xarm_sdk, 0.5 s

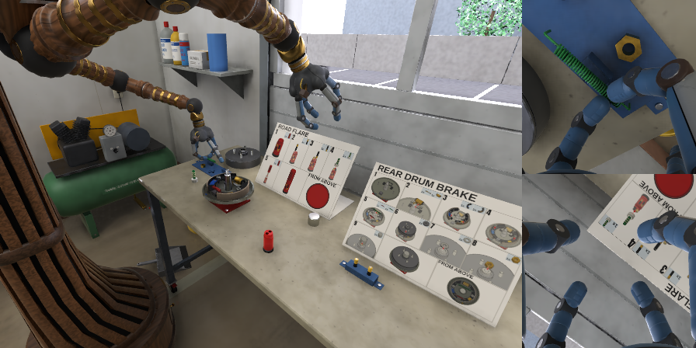R 739 -622 401, 47 -27 -84, 27 95 -16, 86, tips 0 -53 178, 52 0 179, 0 52 179, -53 0 179. L 686 51 32, 5 -17 -98, -100 -1 -5, 5, tips 0 11 164, 137 0 165, 0 -13 164, -135 0 167. Base. Camera -39 -1125 653, 61 64 -47, 72 -69 0
right.set_servo_cartesian([738.9, -622.5, 400.9, -169.5, 31.1, 169.9])
right.set_gripper_position(374)
right.move_thumb(0.0, -53.2, 178.4)
right.move_index(52.3, 0.0, 178.9)
right.move_middle(-0.1, 52.5, 178.7)
right.move_ring(-52.6, 0.1, 178.8)
left.set_servo_cartesian([686.3, 51.1, 32.3, -177.0, -10.0, -90.1])
left.set_gripper_position(20)
left.move_thumb(0.0, 11.3, 163.6)
left.move_index(137.0, 0.3, 164.8)
left.move_middle(-0.4, -12.8, 164.0)
left.move_ring(-135.1, 0.0, 166.8)
base.move(0.0, 0.0, 0.0)

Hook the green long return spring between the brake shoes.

right.set_servo_cartesian([738.7, -622.5, 401.1, -169.5, 31.1, 169.8])
right.set_gripper_position(376)
right.move_thumb(0.0, -53.0, 178.5)
right.move_index(52.7, 0.0, 179.0)
right.move_middle(-0.1, 52.9, 178.8)
right.move_ring(-53.0, 0.1, 178.9)
left.set_servo_cartesian([669.5, -7.6, 90.5, -166.2, -10.5, -91.5])
left.set_gripper_position(0)
left.move_thumb(0.0, 3.3, 157.6)
left.move_index(120.9, 0.3, 175.2)
left.move_middle(-0.4, -0.8, 155.0)
left.move_ring(-124.5, 0.0, 173.1)
base.move(0.0, 0.1, 0.0)
